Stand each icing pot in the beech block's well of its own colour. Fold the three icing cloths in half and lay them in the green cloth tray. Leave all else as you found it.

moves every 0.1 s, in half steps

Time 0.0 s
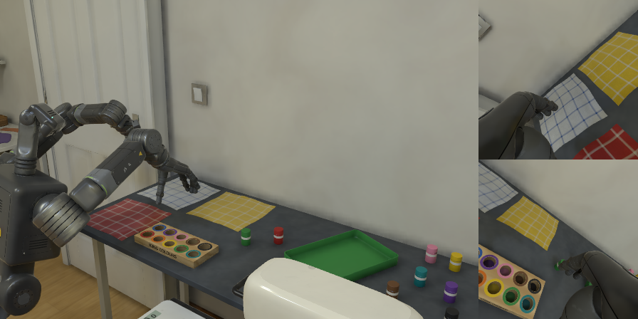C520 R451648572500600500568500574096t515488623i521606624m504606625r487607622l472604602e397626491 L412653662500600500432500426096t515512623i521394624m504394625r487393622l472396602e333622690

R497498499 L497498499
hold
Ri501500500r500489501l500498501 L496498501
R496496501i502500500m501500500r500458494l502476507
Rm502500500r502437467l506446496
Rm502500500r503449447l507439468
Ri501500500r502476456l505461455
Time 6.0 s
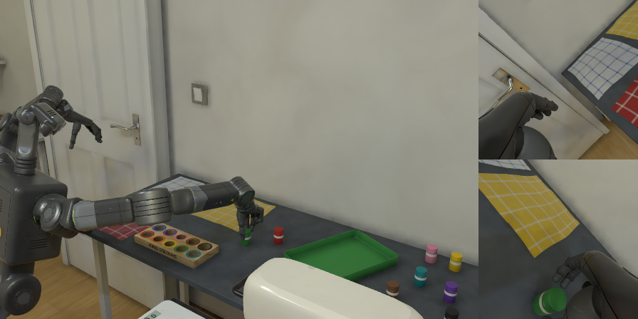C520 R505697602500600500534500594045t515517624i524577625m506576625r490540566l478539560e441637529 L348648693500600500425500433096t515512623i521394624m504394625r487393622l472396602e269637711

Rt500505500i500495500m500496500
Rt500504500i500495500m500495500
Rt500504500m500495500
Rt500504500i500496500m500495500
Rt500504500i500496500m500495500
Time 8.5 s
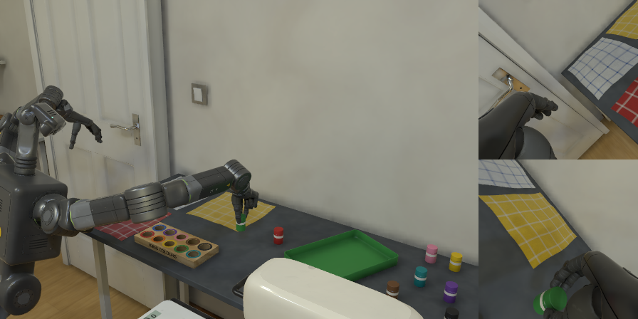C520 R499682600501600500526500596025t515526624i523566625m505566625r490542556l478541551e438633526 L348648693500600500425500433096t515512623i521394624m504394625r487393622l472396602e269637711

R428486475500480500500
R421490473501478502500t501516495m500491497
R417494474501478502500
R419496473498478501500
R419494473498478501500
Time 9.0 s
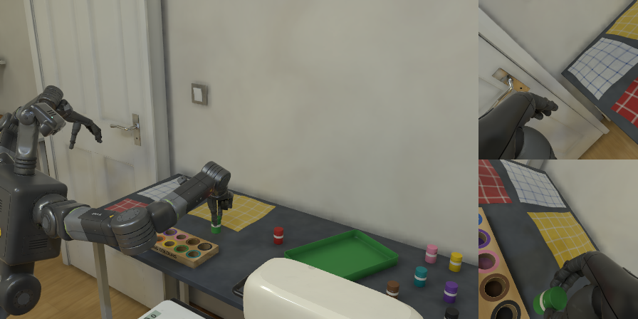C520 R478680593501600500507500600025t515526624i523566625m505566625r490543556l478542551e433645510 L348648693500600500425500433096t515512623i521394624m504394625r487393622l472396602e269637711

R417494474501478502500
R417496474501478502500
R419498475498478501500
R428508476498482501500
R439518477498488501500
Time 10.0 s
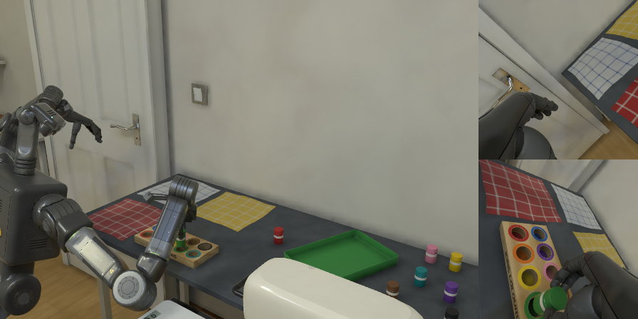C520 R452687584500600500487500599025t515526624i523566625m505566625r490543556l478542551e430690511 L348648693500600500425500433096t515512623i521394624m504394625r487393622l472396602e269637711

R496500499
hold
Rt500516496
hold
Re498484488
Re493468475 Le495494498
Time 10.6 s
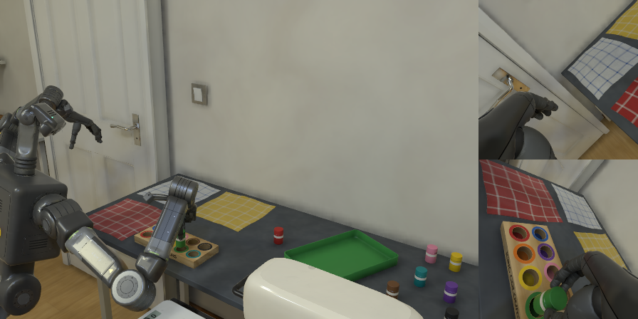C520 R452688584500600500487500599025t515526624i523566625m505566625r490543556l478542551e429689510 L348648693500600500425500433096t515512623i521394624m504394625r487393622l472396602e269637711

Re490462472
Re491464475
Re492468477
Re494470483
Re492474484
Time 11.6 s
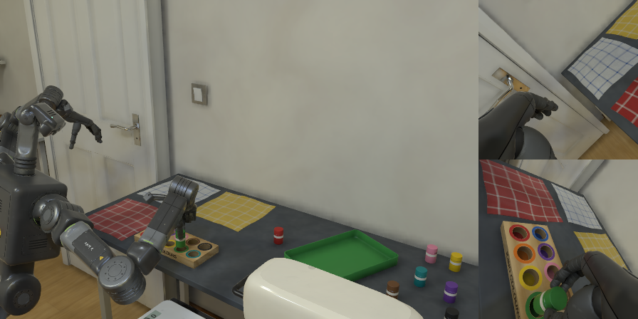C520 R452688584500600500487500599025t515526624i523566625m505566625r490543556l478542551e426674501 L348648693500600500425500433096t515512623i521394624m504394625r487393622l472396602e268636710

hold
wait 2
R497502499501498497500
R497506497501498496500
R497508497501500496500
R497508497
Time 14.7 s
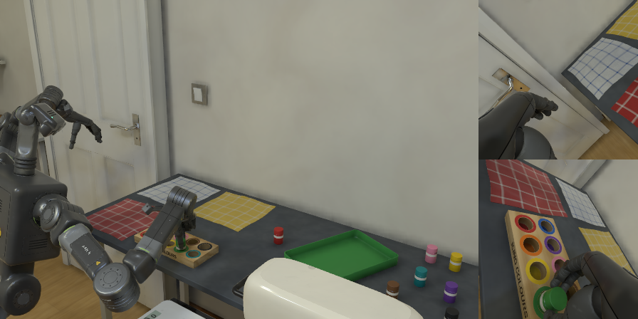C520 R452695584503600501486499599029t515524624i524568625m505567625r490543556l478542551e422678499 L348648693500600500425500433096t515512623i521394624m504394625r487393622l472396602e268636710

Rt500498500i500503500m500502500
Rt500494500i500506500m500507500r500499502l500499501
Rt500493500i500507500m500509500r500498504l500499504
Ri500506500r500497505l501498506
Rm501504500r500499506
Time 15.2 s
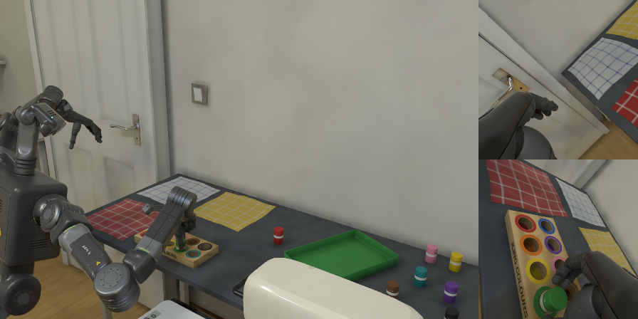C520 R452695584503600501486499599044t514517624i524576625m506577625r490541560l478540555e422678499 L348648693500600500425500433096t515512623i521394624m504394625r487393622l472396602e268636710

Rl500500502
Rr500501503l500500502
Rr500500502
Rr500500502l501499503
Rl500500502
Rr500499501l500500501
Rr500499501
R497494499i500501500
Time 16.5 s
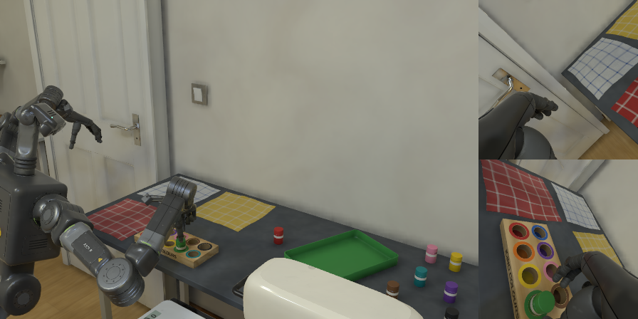C520 R453686584503600501487499599049t515515624i524579625m506579625r490540566l478539559e425675500 L348648693500600500425500433096t515512623i521394624m504394625r487393622l472396602e268636710

R535454509500514500500t500498500i500501500m500502500
R558470514500522500500
R574486518500528500500t500498500i500501500
R582494522501532502500t500499500i500501500
R584496521500534500500t500499500i500501500m500501500
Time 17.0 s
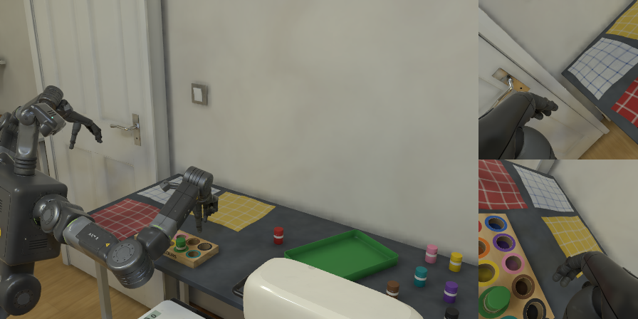C520 R471681588501600501511499599052t515513624i524581625m507580625r490540566l478539559e431665505 L348648693500600500425500433096t515512623i521394624m504394625r487393622l472396602e268636710

R584494521500534500500t500499500i500501500
R584494521500532500500m500502500
R584496521500532500500t500499500i500501500m500501500
R584496521499534498500t500498500i500501500m500501500
R586496523499534498500i500501500
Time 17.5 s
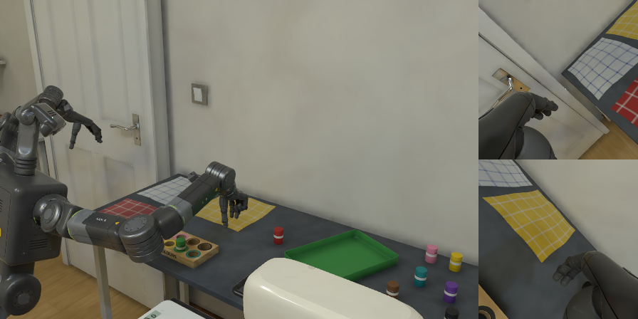C520 R494680594501600500540500591055t515512624i524582625m507582625r490540566l478539559e437652513 L348648693500600500425500433096t515512623i521394624m504394625r487393622l472396602e268636710

R584496521502532499500i500502500m500501500e526464550
R584496521502532499500m500501500
R584496521500534500500t500499500m500502500
R584494521499534498500
R582498522499532498500t500499500i500501500
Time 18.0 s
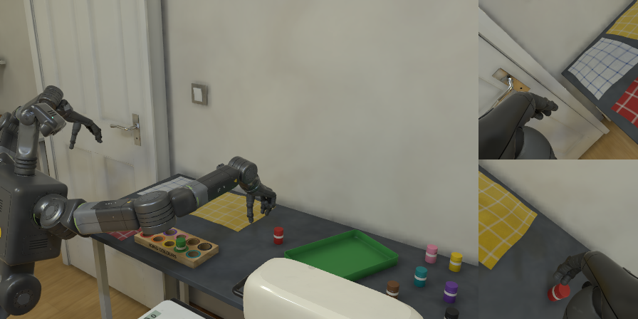C520 R517680600500600500566500575058t515510624i524584625m507584625r490540566l478539559e443641529 L348648693500600500425500433096t515512623i521394624m504394625r487393622l472396602e268636710

R574508518499528498500
R563518516500522500500
R548524511500516500500
R534526507501512497500
R522520503
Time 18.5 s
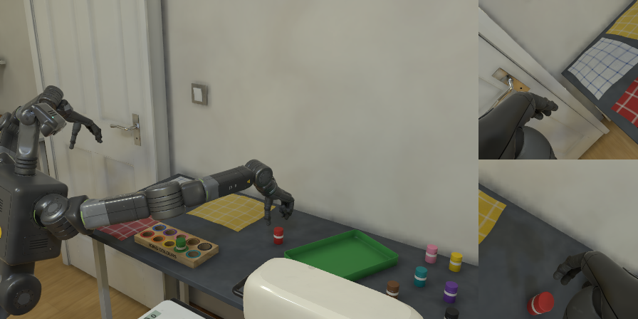C520 R532686604499600500577500563059t515510624i524584625m507584625r490540566l478539559e448641546 L348648693500600500425500433096t515512623i521394624m504394625r487393622l472396602e268636710

R511512500499504498500
R503504501
hold
hold
Ri500499500m500499500
R497502499
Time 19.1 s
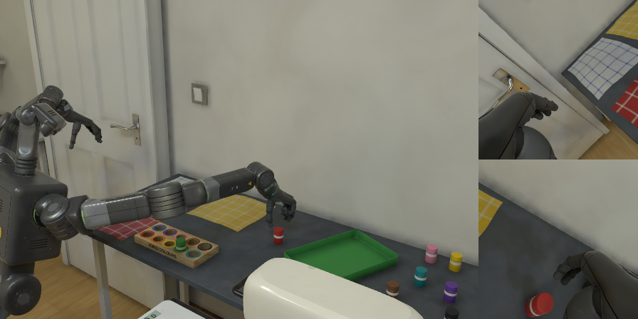C520 R533687604500600500578500562059t515510624i524584625m507584625r490540566l478539559e448642548 L348648693500600500425500433096t515512623i521394624m504394625r487393622l472396602e268636710

R496510499t500503500i500497500m500497500
R496520501t500504500i500499500m500498500
R496526501t501509500i500496500m500496500r500501498l501500498
R494528502t500503500r500501500l501500500
R496526499t500504500i500497500m500497500
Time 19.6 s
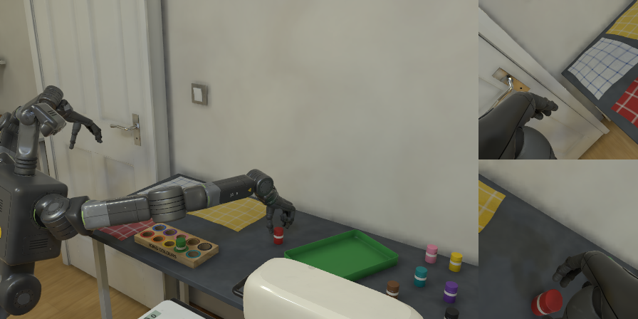C520 R533694604500600500578500563048t515516624i524580625m507579625r490541565l479539559e449644547 L348648693500600500425500433096t515512623i521394624m504394625r487393622l472396602e268636710

R497516499t500499500i500498500r500500501l500500501
R497510499t500499500
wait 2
R496496501
hold
Rt500503500i500497500m500497500
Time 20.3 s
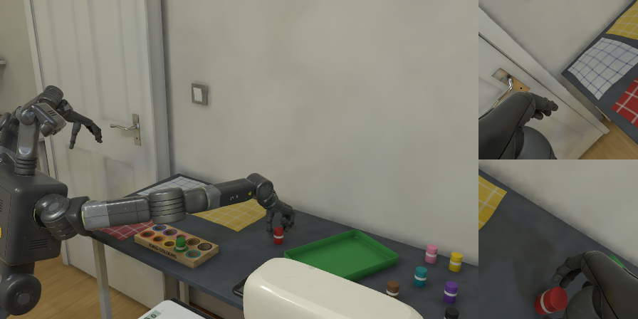C520 R533696604500600500578500562048t515515624i524578625m507578625r490541566l479539559e449645546 L348648693500600500425500433096t515512623i521394624m504394625r487393622l472396602e268636710

Rt500505500i500495500m500495500
Ri500495500m500495500
Rt500504500i500495500m500495500
Rt500504500i500495500m500495500
Rt500504500i500495500m500495500
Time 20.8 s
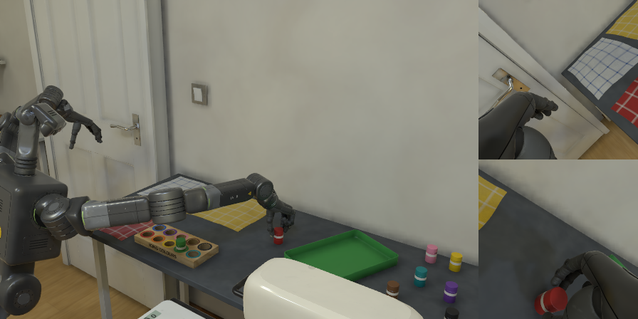C520 R533696604500600500578500562035t515521624i524571626m506571625r490541566l479539559e449645546 L348648693500600500425500433096t515512623i521394624m504394625r487393622l472396602e268636710

Rt500504500i500495500m500495500
Rt500504500i500495500m500495500
Rt500505500i500494500m500494500
Rt499500500i500494500m500500499
Rt500505499i500498499m500498499
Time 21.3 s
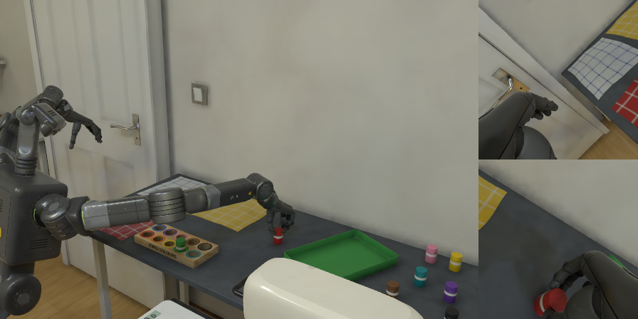C520 R533696604500600500578500562027t515524625i524564626m507566626r490541566l479539559e449645546 L348648693500600500425500433096t515512623i521394624m504394625r487393622l472396602e268636710

Rt501512497i499497498m500495498r500500498l500500498
Rt501515496i499496498m499493498r500500497
Rl501500497
Ri499494499r500500497
Rr500500497l501501498
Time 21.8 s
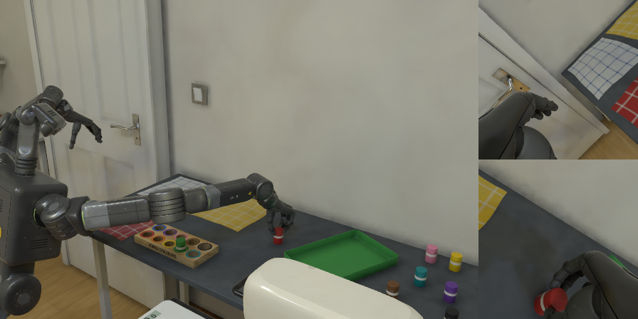C520 R533696604500600500578500563025t515526624i524565625m506566625r490541563l479539557e449645546 L348648693500600500425500433096t515512623i521394624m504394625r487393622l472396602e268636710

Rl500500498
Rr500500497l500500498
hold
R497496499r499500497l500501498
R497486499
R497476499
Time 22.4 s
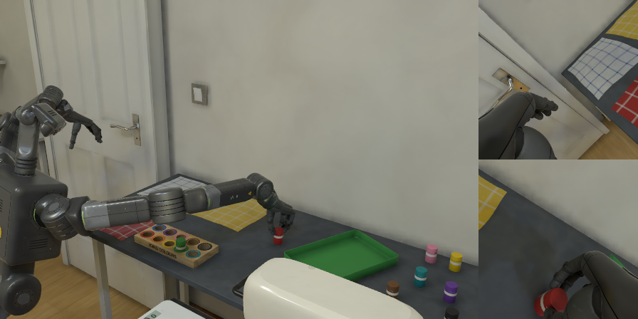C520 R533696604500600500578500562025t515526624i524565626m506566625r490540558l479540553e449645546 L348648693500600500425500433096t515512623i521394624m504394625r487393622l472396602e268636710

R496460501t500512498i499493498r500501498l500501498
R496446501
R490436501500498500500
R481436500500494500500i499494498r500502499
R460448501500488500500
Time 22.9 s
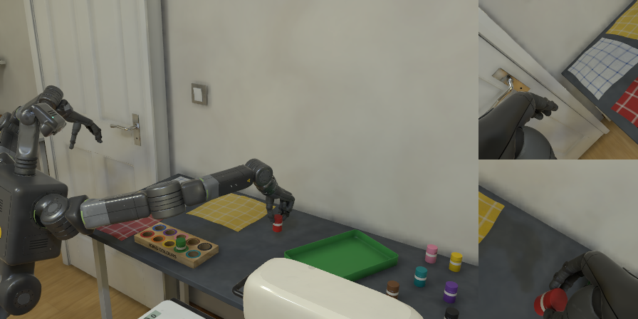C520 R531683604500600500577500564025t515525625i524564625m506566625r490542556l478541551e447640546 L348648693500600500425500433096t515512623i521394624m504394625r487393622l472396602e268636710

R439466502500484500500
R422482502500480500500
R414492503500476500500t501515496m500493497
R410496502500476500500t501516495i499493498m500492497
R410496504501476502500t501518495i499492498m500491497
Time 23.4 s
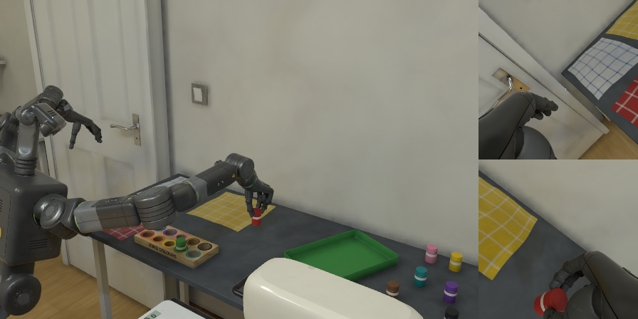C520 R511678605501600500564500577024t515526624i524564625m506566625r490543556l478541551e443640530 L348648693500600500425500433096t515512623i521394624m504394625r487393622l472396602e268636710

R410496504501474502500
R410496504498474501500
R410494504500476500500
R410494504501476502500
R410496504501474502500
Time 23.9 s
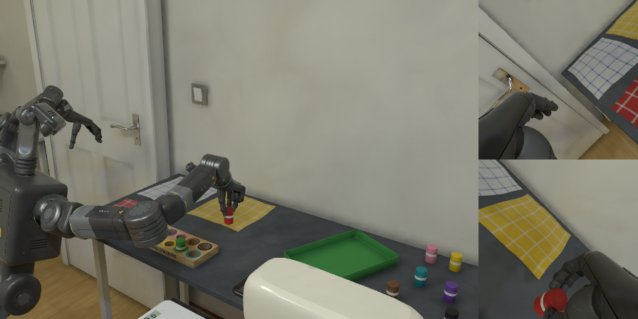C520 R488678606501600500544500590024t515526624i524564625m506566625r490543556l478541551e439646518 L348648693500600500425500433096t515512623i521394624m504394625r487393622l472396602e268636710

R410496504499474503500
R412494503499476503500
R412494503501476502500
R410496504500474500500
R410496504500474500500
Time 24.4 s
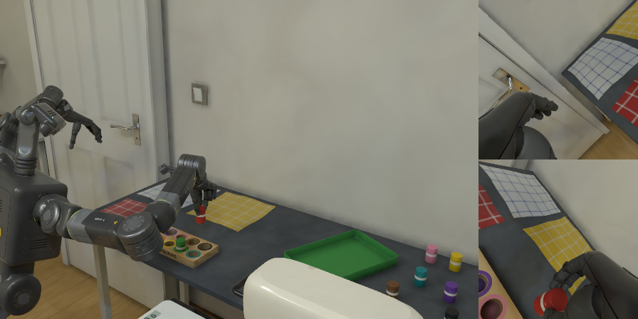C520 R464677607501600500522500598024t515526624i524564625m506566625r490543556l478541551e436651513 L348648693500600500425500433096t515512623i521394624m504394625r487393622l472396602e268636710

R410496504501476502500
R410496502501476502500
R410494502500476500500
R412496503500476500500
R414500503499476503500
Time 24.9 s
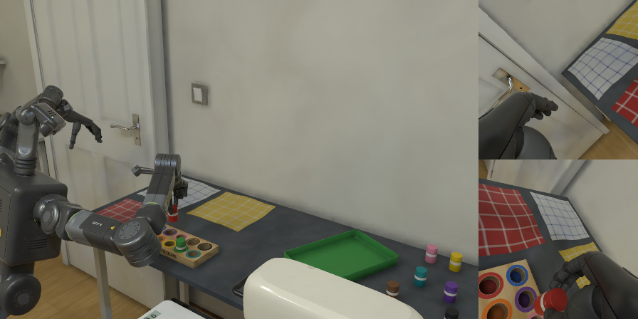C520 R443677607501600500502500600024t515526624i524564625m506566625r490543556l478541551e435653510 L348648693500600500425500433096t515512623i521394624m504394625r487393622l472396602e268636710

R417506504499478503500
R429516502500484500500
R441530500500490500500
R457536498501494502500
R470534498
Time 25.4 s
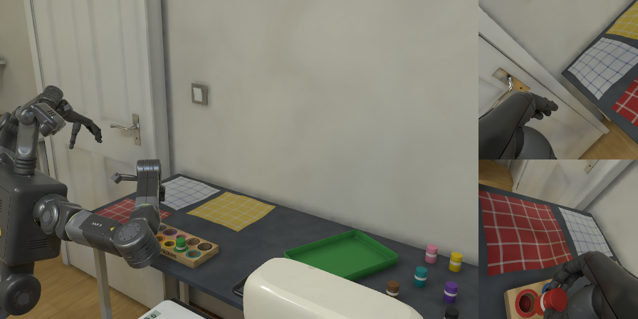C520 R423683608500600500486500599024t515526624i524564625m506566625r490543556l478541551e435654510 L348648693500600500425500433096t515512623i521394624m504394625r487393622l472396602e268636710

R480524498
R487516498
R493506498
R496500499
hold
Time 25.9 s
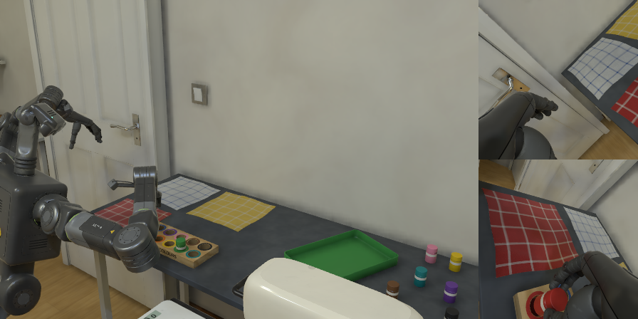C520 R420687608500600500486500599024t515526624i524564625m506566625r490543556l478541551e434656509 L348648693500600500425500433096t515512623i521394624m504394625r487393622l472396602e268636710

hold
hold
hold
R499498498
hold
R499498498
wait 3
R496500499501500497500
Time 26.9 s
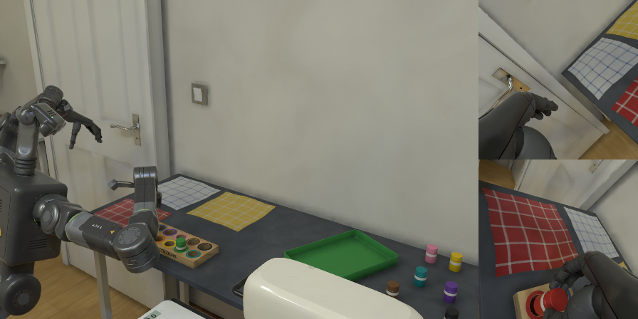C520 R421688608500600500486500599024t515526624i524564625m506566625r490543556l478541551e434656509 L348648693500600500425500433096t515512623i521394624m504394625r487393622l472396602e268636710

R494504500502500495500
R494506500
R496506499503500497500
R497508499
R497508497
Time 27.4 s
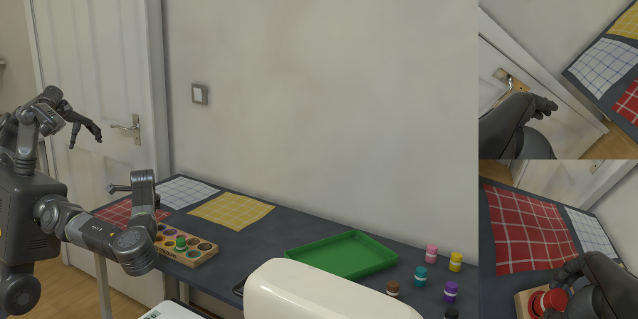C520 R420690608503600502486498599024t515526624i524564625m506566625r490543556l478541551e434658508 L348648693500600500425500433096t515512623i521394624m504394625r487393622l472396602e268636710

R497506499
R497506499
R497508499
R499508498
R499506498
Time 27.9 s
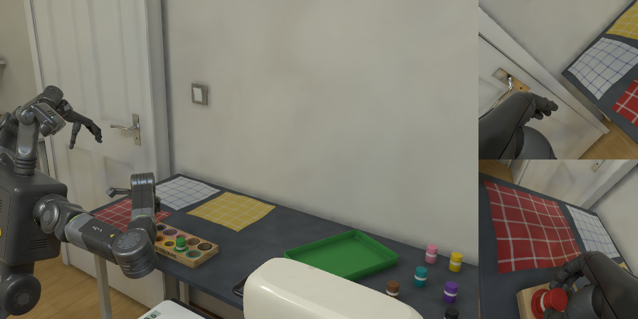C520 R420693608503600502486498599024t515526624i524564625m506566625r490543556l478541551e433660508 L348648693500600500425500433096t515512623i521394624m504394625r487393622l472396602e268636710

R498506501
R498508501
R497508499
R497506499
R497506499
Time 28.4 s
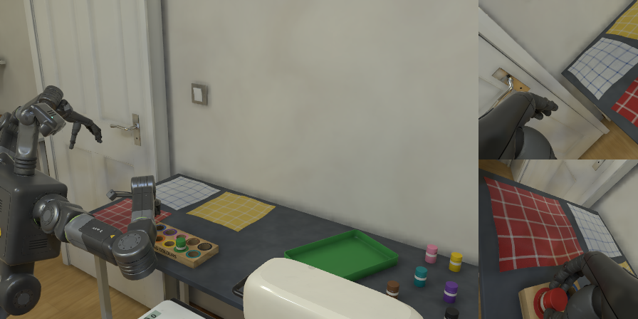C520 R420695608503600502486498599024t515526624i524564625m506566625r490543556l478541551e433660507 L348648693500600500425500433096t515512623i521394624m504394625r487393622l472396602e268636710

R497508499
R497498499
hold
hold
Ri498491497
hold
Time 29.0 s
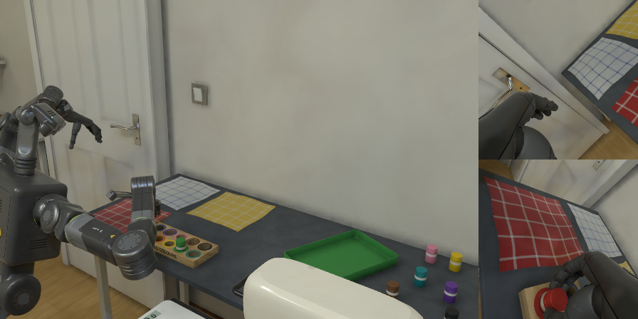C520 R420695608503600502486498599024t515526624i524564625m506566625r490543556l478541551e433660507 L348648693500600500425500433096t515512623i521394624m504394625r487393622l472396602e268636710

hold
Rt501515496i499493498m500492497
R499498498t500506499i500497499m500497499
Rt500499500i500501500m500501500
Rt500499500i500501500m500501500
Rt500498500i500502500m500502500
Rt500498500i500502500m500502500
Rt500496500i500505500m500505500
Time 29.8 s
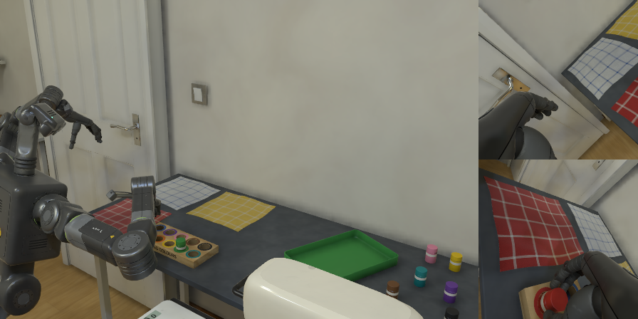C520 R420695608503600502486498599029t515523624i524567625m506568626r490543556l478541551e433661507 L348648693500600500425500433096t515512623i521394624m504394625r487393622l472396602e268636710

Rt500492500i500510500m500509500r500499502l501498503
Rt500494500i500509500r500498506l501498505
Rr500499505l500499504
Rr500499503l500500502
Rr500498503l500500502
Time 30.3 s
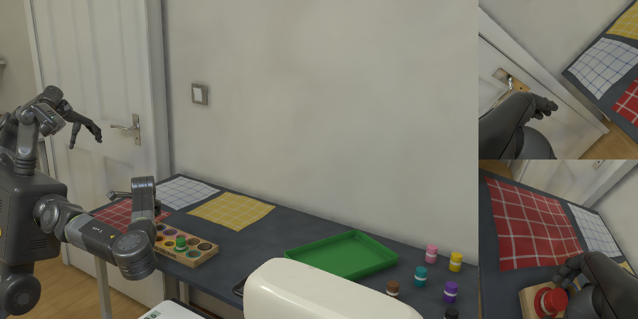C520 R420695608503600502486498599046t515516624i524577625m506577626r490541561l478540555e433661507 L348648693500600500425500433096t515512623i521394624m504394625r487393622l472396602e268636710

Rr500498504
Rr500499503
Rr500500502l500500502
Rr500501501
Rr500501501
Rt500499500i500502500m500501500r500501501l501500501
R497486499t500497500i500503500m500503500
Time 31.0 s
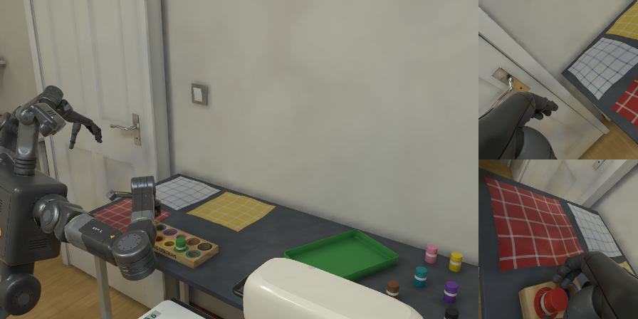C520 R420695608503600502486498599047t515516624i524578625m506578626r490540566l479539559e433661507 L348648693500600500425500433096t515512623i521394624m504394625r487393622l472396602e268636710

R497470499t500499500i500501500m500501500
R498462501t500496500i500504500m500504500
R498464501
R497476499
hold
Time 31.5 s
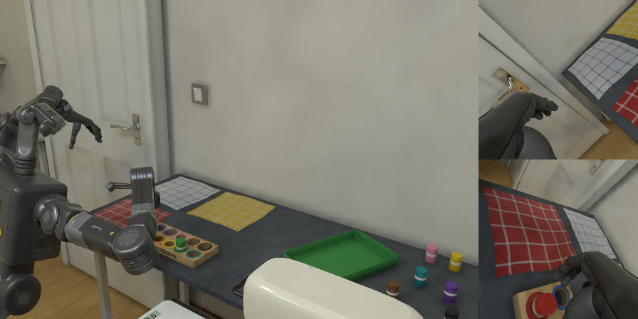C520 R420688608503600502486498599055t514512624i524582625m506582626r490540566l479539559e434657508 L348648693500600500425500433096t515512623i521394624m504394625r487393622l472396602e268636710

hold
hold
R497492499 L497492497
R497480499e497478497 L495480498e507494502
R497468499e493456492 L494468496502500499500e508486499
R497460497e488438491 L494458496e505474496
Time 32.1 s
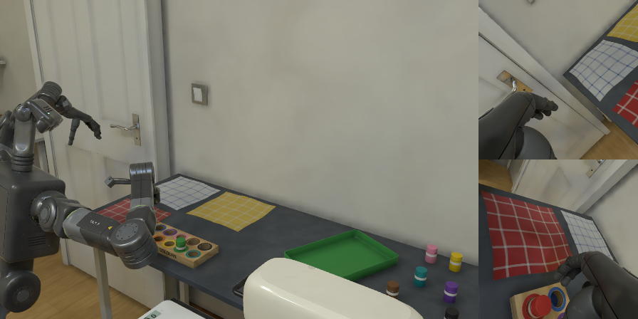C520 R420683608503600502486498599055t514512624i524582625m506582626r490540566l479539559e433653508 L348643693500600501425501434096t515512623i521394624m504394625r487393622l472396602e269634710

R497454497e488432491 L497454497e505468496
R497450499502500499500e489432493 L497450499499500498500e509470495
R498452501e489430493 L498454501e504468494
R500456500e489426493 L498456501e499462492
R499456498e487424494 L497456499e499460490
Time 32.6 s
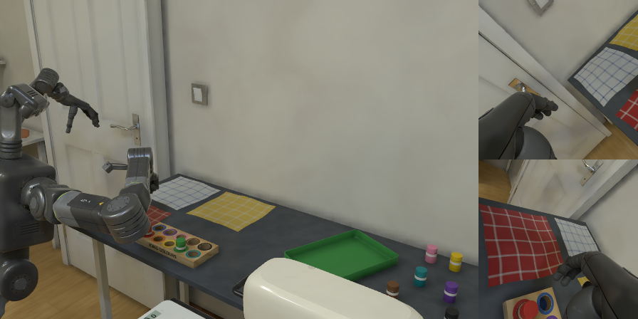C520 R420670607503600503486498599055t514512624i524582625m506582626r490540566l479539559e430634506 L347630692501600500425501433096t515512623i521394624m504394625r487393622l472396602e270625708

R497458499e490430495 L499458498e499462492
R498454501e490428497 L500456500e501462491
R500454500e489424498 L501456502e501460491
R500456500e489424498 L498456501e499460492
R498456501e489428500 L498456501e499462492
